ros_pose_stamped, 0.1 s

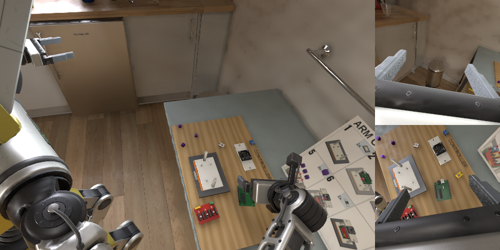R 476 -414 167, 47 44 -76, 68 -73 0, 110. L 339 413 254, 99 -8 -14, -9 -100 -3, 110. Base. Camera 112 -441 726, 49 43 -76, 71 -71 5
right_pose: {position: {x: 0.4759, y: -0.4144, z: 0.1675}, orientation: {x: -0.873, y: -0.344, z: -0.320, w: 0.128}}
right_gripper: {position: 0.1100}
left_pose: {position: {x: 0.3389, y: 0.4127, z: 0.2539}, orientation: {x: 0.753, y: -0.045, z: 0.656, w: 0.017}}
left_gripper: {position: 0.1100}
base: {forward: 0.0000, left: 0.0000, turn_left: 0.000}

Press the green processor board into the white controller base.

right_pose: {position: {x: 0.4776, y: -0.4129, z: 0.1605}, orientation: {x: -0.873, y: -0.345, z: -0.320, w: 0.128}}
right_gripper: {position: 0.0760}
base: {forward: -0.0001, left: 0.0000, turn_left: 0.000}
